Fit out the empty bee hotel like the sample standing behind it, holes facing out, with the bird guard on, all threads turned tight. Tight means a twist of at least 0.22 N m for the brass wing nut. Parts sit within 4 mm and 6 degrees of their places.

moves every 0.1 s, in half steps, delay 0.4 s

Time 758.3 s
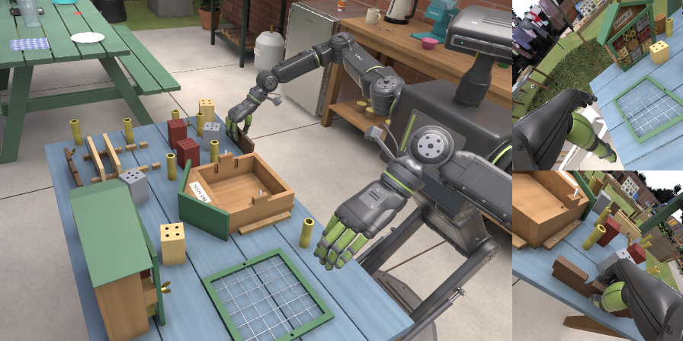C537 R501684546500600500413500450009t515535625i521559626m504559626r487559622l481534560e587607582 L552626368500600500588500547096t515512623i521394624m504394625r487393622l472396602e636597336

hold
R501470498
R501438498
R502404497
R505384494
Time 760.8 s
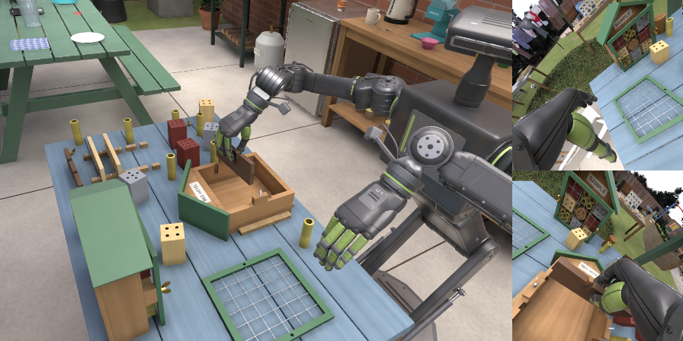C537 R498650466499600500413499450007t514535625i522557627m504558623r487559621l481534560e542625548 L552627368500600500588500547096t515512623i521394624m504394625r487393622l472396602e636597336

R503500500
hold
hold
R502498501
hold
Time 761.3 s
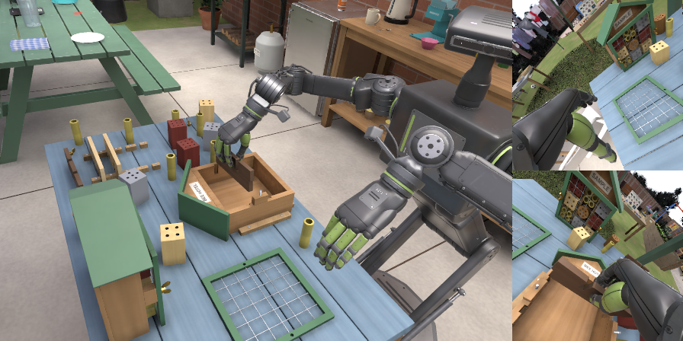C537 R497654464499600499413499450007t514535625i522557627m504558623r487559621l481534560e542626547 L552626368500600500588500547096t515512623i521394624m504394625r487393622l472396602e636597336

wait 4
R503498502
hold
hold
R503496500
hold
hold
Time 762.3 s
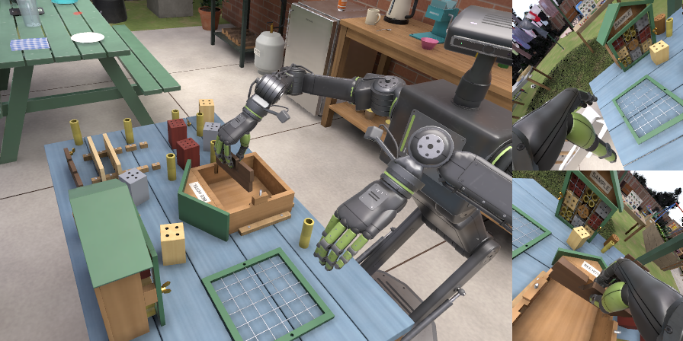C537 R497655465499600499413499450007t514535625i522557627m504558623r487559621l481534560e542626547 L552626368500600500588500547096t515512623i521394624m504394625r487393622l472396602e636597336

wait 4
R503480500505502504500
R502466497511502506500
R502472494514504508500
R503494492516504509500
R502506494511502508500
R501510498506502505500
R502508501
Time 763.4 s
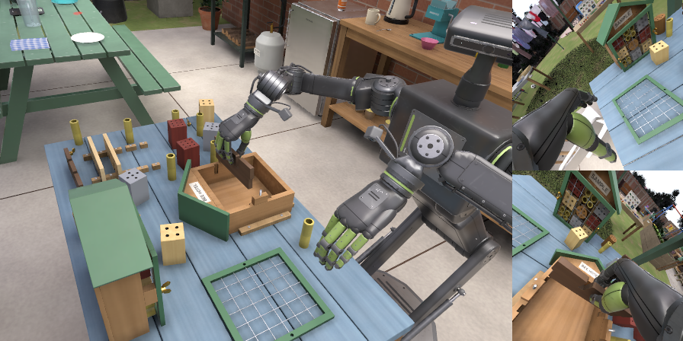C537 R497650464496600504413499451007t514535625i522557627m504558623r487559621l481534560e541625545 L552626368500600500588500547096t515512623i521394624m504394625r487393622l472396602e636597336

R503504500
R503500500
R503500500
hold
hold
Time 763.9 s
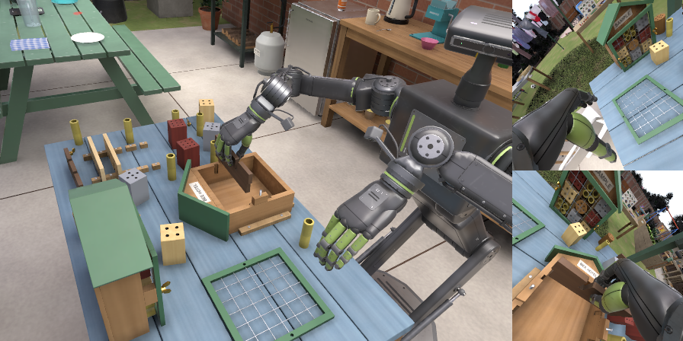C537 R497652464492599512412498453007t514535625i522557627m504558623r487559621l481534560e539625542 L552626368500600500588500547096t515512623i521394624m504394625r487393622l472396602e636597336

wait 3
R496510499502498487500
R490524497505498476500
R488532496505498476500
R492532497506500482500
R498524499503500490500
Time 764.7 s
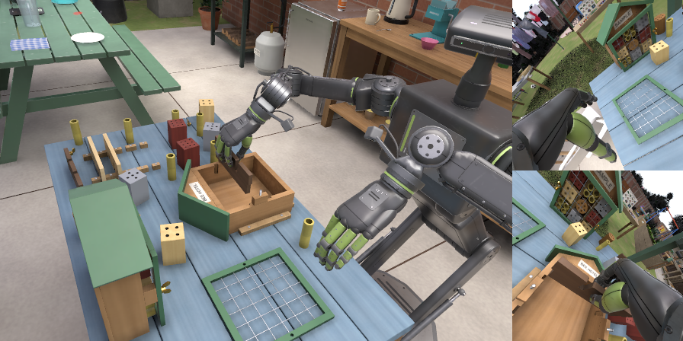C537 R497653464492599512412498453007t514535625i522557627m504558623r487559621l481534560e539626542 L552626368500600500588500547096t515512623i521394624m504394625r487393622l472396602e636597336

R503516502
R505512504
R504512505
R505516504503500502500
R507520498505500504500
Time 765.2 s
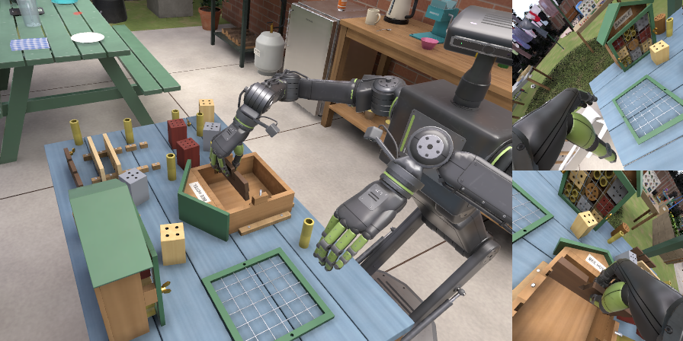C537 R495661463509598516414516452007t514535625i522557627m504558623r487559621l481534560e537628537 L552627368500600500588500547096t515512623i521394624m504394625r487393622l472396602e636597336

R508526499505500504500
R507526500503500502500
R507524500
R506516499
R503508500
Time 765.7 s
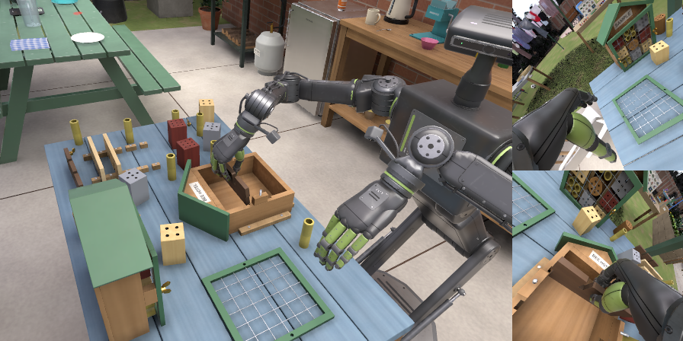C537 R496666464508598518413516453007t514535625i522557627m504558623r487559621l481534560e538629538 L552626368500600500588500547096t515512623i521394624m504394625r487393622l472396602e636597336

R498502499
R497502498t502505499m499500502r501499501
R497502498t504507499m499498502
R497502498500500503500t505510498m499496501r501498501
R500500497498500506500t505515497m500498501r500499500
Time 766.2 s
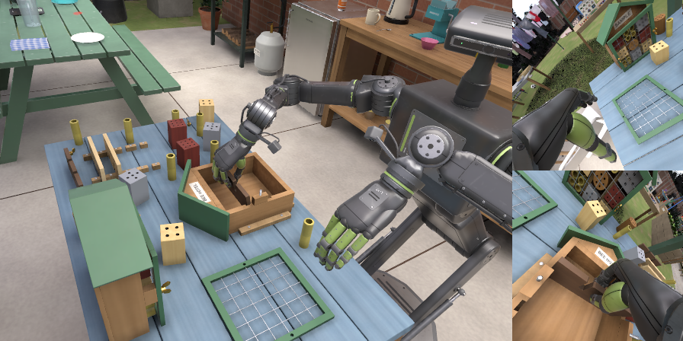C537 R497671464507598519413515453007t514535625i522557627m504558623r487559621l481534560e538631538 L552626368500600500588500547096t515512623i521394624m504394625r487393622l472396602e636597336

R504500501494500511500t505521495m500501500r500500499
R508500503490500517500t505526492m501503500
R508504503488500519500
R508504503490500517500t499505498e513496525
Rt499507496m500499499r499500500e508496516
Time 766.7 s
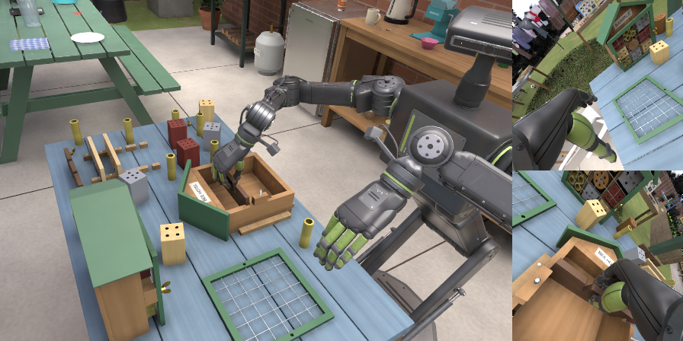C537 R496673463506598519413514453008t515532626i521554626m503556625r488558622l481534560e538632538 L552626368500600500588500547096t515512623i521394624m504394625r487393622l472396602e636597336

Rt498508494m500498499
Rt499512493
Rt500516492
Rt502519494
hold
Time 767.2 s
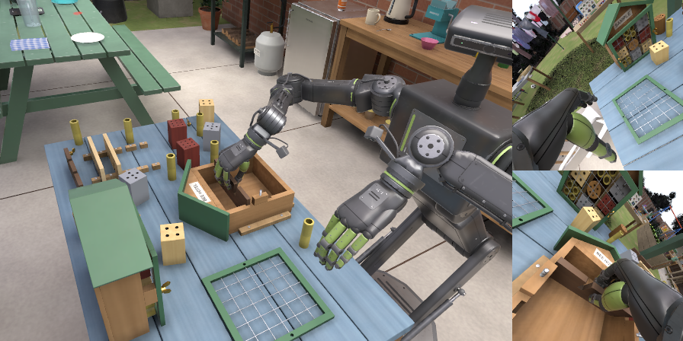C537 R497674464493599511412499452009t515534626i522556626m504559625r488559621l481534560e541632544 L552626368500600500588500547096t515512623i521394624m504394625r487393622l472396602e636597336

R503504502
R502516501
R503524500
R503526500500500503500t504517494m500499500r501499500
R503520500m500498500r501498500
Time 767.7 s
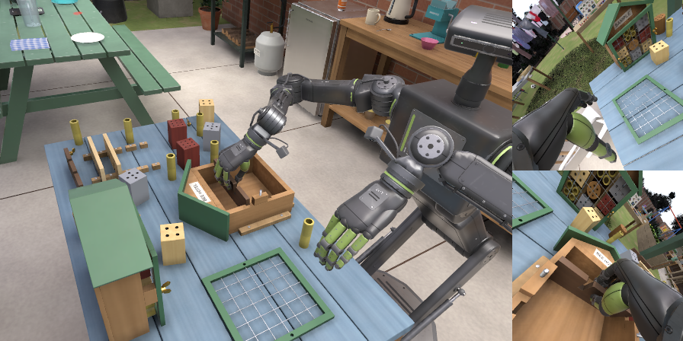C537 R497674464493599511412499452007t514535623i522557627m504559625r487560622l481534560e542632544 L552626368500600500588500547096t515512623i521394624m504394625r487393622l472396602e636597336

R502508501500500500500r502497499
Rm499496499r501496499
Rr501496498
Rm500495498r500496498
Rt502487500i500507500m500508499r501508499
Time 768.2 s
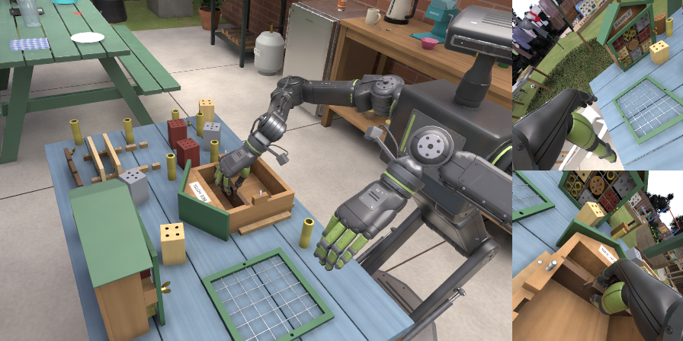C537 R497679464491599511412498452007t514536624i522557627m504559626r487560622l481534560e542635545 L552626368500600500588500547096t515512623i521394624m504394625r487393622l472396602e636597336

Rt503483499m502508499r502507499
R503500500t504482499i499507500m502508499r502507498
R503498500t500490500i500509501m501507501r500507501
Rt498501501i500505500m499504501r498504501
Rt497506501i500503499m499502500
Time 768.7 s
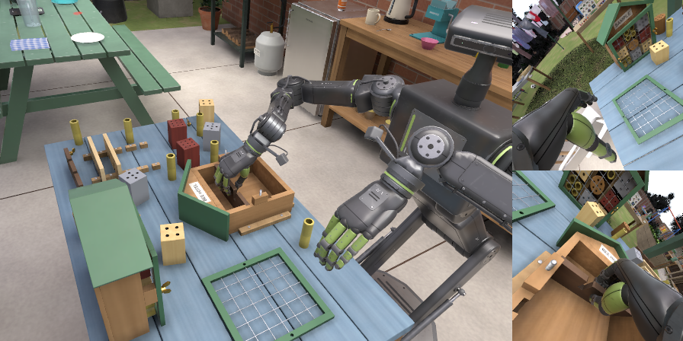C537 R497679464492599511412498452009t515535624i522558626m503559625r488560621l481534560e542635545 L552626368500600500588500547096t515512623i521394624m504394625r487393622l472396602e636597336

Rt498506501
Rm500499500
hold
hold
hold
